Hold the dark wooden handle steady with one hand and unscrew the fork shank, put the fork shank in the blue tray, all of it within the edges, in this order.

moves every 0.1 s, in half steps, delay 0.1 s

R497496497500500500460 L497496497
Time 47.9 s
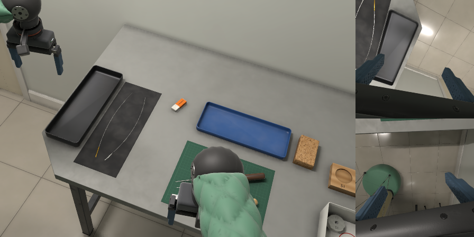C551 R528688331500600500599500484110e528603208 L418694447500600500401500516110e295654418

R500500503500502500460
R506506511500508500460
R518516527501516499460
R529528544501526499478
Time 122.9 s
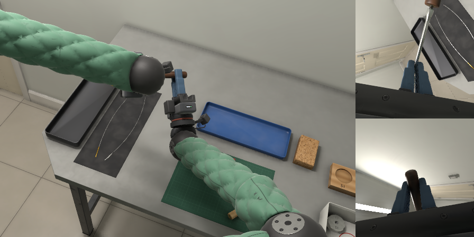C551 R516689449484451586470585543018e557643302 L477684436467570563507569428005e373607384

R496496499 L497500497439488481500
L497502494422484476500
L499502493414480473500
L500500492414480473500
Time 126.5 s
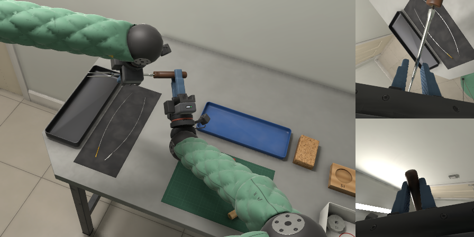C551 R515689449484451586470585543018e557643302 L476684436469581549513555417024e369614391

L497498500535508510500
hold
hold
R496496499
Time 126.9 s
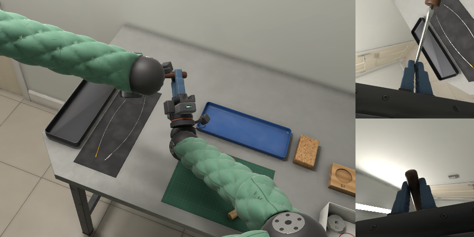C551 R515689449484451586470585543018e557643303 L476684436467566567505572431005e374606382

L497496497
R499494496 L499496496
L499496496486496494500
L499498496466492488500
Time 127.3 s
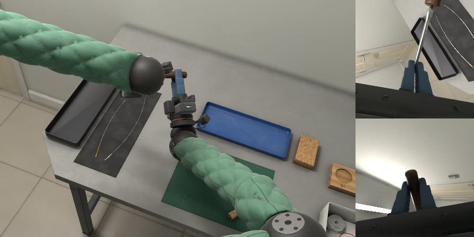C551 R515689449484451586470585543018e557643302 L477684436467569564507569428005e374606383

L497502497442488481500
L499502496424484477500
L499502496414482473500
L500500492411480473500
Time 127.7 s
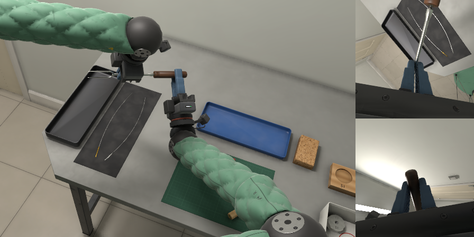C551 R515689449485451586470585543018e557643303 L477684435476596517523522405004e366621397

R497496494 L501500490410480474500
L501498490410482474500
L501498490411482473500
R496494496 L501496490411480473500
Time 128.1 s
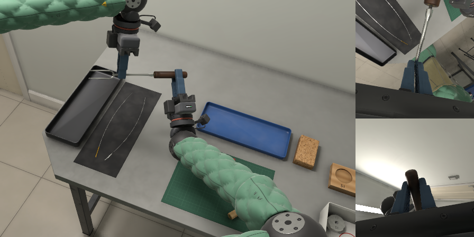C551 R516689449485451586470585543018e557643302 L477684434493591458533463413004e364639405

L500494492410482474500
L500494492410482474500
L501494493408482473500
L500494494408482473500
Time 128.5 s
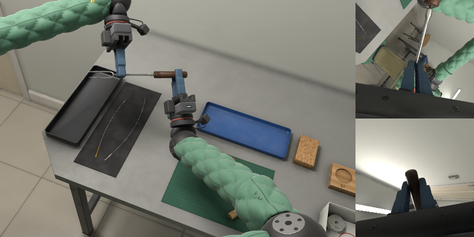C551 R516689449485451586470585543018e557643302 L478683433519537409528409469005e362673411

R494496497 L501494496411482473500e504642490
L501492496410482474500
L500492497422484478500
L500494500441488483519
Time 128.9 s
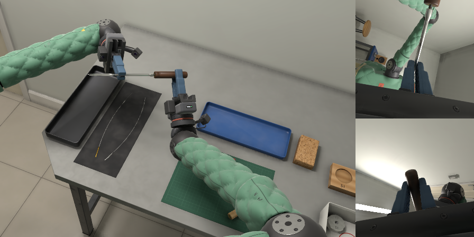C551 R516689449484451586470585543018e557644301 L478682433531480407512404525005e357696411

L500494500466494491500
L500496497486496497500
hold
R499496499
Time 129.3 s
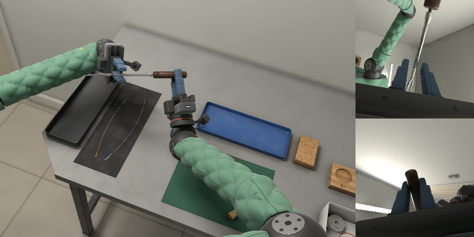C551 R515689449484451586470585543018e557643302 L478682433534459415505411545024e354711409

hold
hold
hold
L496496496521504504500
L494496494545510512500
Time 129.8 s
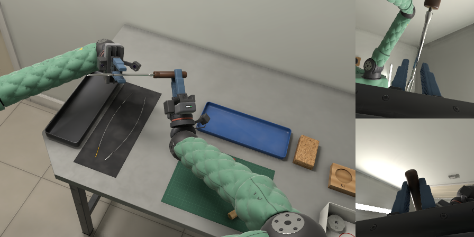C551 R515689449484451586470585543018e557644302 L478682433533464413507408540024e355708410

L494496491571514520500
L493502493590518526500
L493500496599520529500e568332486
L494502500600520530500e557340475
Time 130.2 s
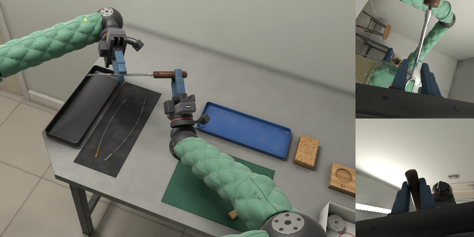C551 R515689449484451586470585543018e557643302 L478683433522526406525405480024e361678411

L493500501603520530500
R497496497 L494502503603520530500
L493500504606522530500
L494500506602520529500
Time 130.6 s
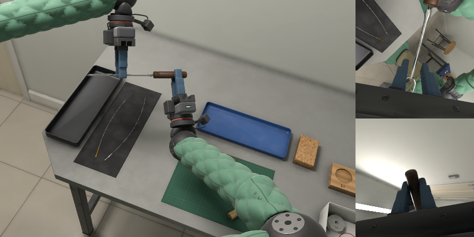C551 R515689449484451586470585543018e557643302 L477684433500582443534446423024e363653408

L494498506602520529500
L496496507603520530500
L497496506603522530500e550394425
L497494503599520529500
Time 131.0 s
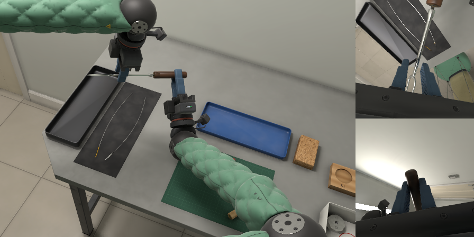C551 R515689449484451586470585543018e557643302 L477684435476596516524522405024e365625399

L497494500582516523500
L499496499561514516476
L497498500534508509500
hold
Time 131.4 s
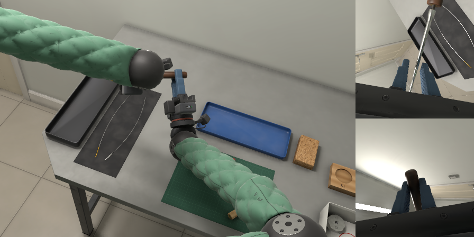C551 R515689449484451586470585543018e557643302 L476683436467568566506571430011e373606384

hold
R497496497
L499498496483496494500
L500498494463492488500
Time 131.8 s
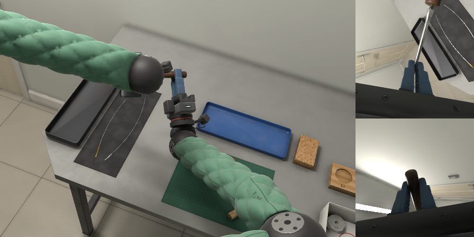C551 R515689449484451586470585543018e557644302 L476684436467570563507569427005e373606384

L499502496442486481500
L497502494422482476500
L497502494411482473500
R496496496 L499500493411480473500
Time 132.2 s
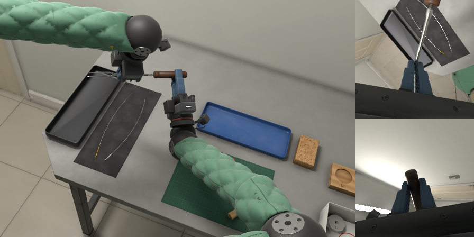C551 R515689449485451586470585543018e557643303 L477684435474594523521528407004e367616393

L501500490412482474500
R499494493 L503498489411482473500
L503496489408480473500
L501496490410482474500
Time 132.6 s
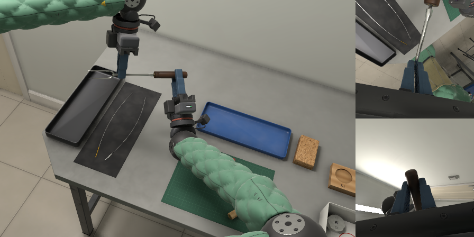C551 R516689449485451586470585543018e557644302 L477684434497587450533454418004e363645407

L500496492408482473500
L500494492408482473500
L501494493408482473500
R494496497 L501494493410482474500e514640494
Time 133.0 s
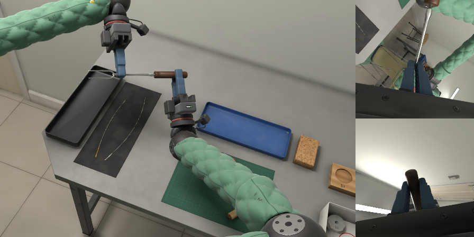C551 R516689449485451586470585543018e557644301 L478683433517544412529412461005e362666410

L503492494408482473500
R494494497500500500500 L501490496410482471500
L501492499425484478500
L500494500444488483519
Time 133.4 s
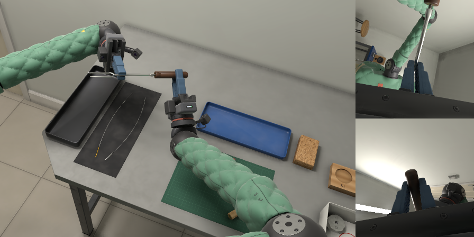C551 R516689449484451586470585543018e557644301 L478682433531479407511404526005e357697411

L499494499468494490500
hold
hold
hold
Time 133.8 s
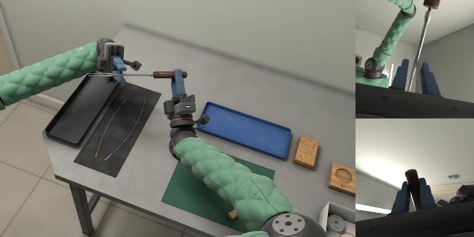C551 R515689449484451586470585543018e557643302 L478682433533460415505410544024e355711409

L496498496517502506500
L494498494541508513500e537416506
L493498493566514519500e551370506
L494500494586518525500
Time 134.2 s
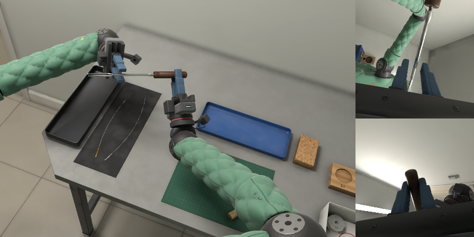C551 R515689449484451586470585543018e557643302 L478682433531480407512404525024e355703411

L496500496597518527500
L494500497602520529500
L493502501603520530500
L493502504603520530500
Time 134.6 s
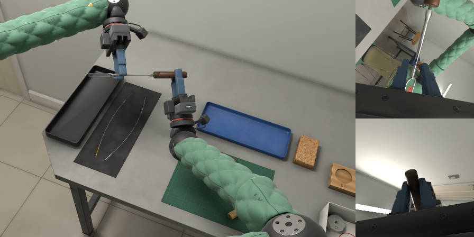C551 R515689449484451586470585543018e557644301 L478684433512559420532422446024e362662410

L493502504604522532500
L493500504603520530500e530372456
L496498504604522529500e530374448
L494496506602520529500
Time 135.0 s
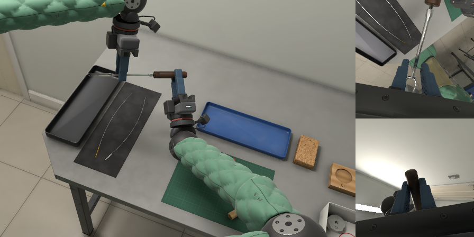C551 R515689449484451586470585543018e557644302 L477685434488596475532480407024e363639405

L497496506603520530500
L497494506602520529500
L499494501585518523500
L499494499562514517476
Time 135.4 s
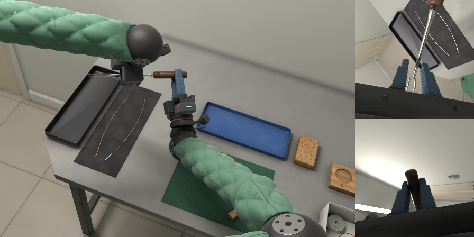C551 R515689449484451586470585543018e557643302 L476684436469582549514555417024e369613391

L497498500535508510500
hold
L496498499
R496496499
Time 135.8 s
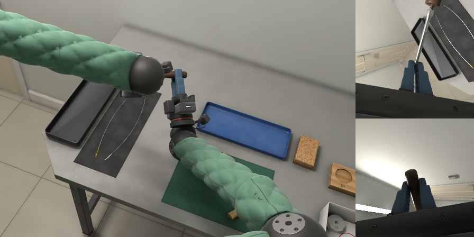C551 R515689449484451586470585543018e557643302 L476684437467567567505572431005e374606383

L497498494486496494500
R499496496 L499498493466492488500
L499500496444488483500
L499502496424484477500
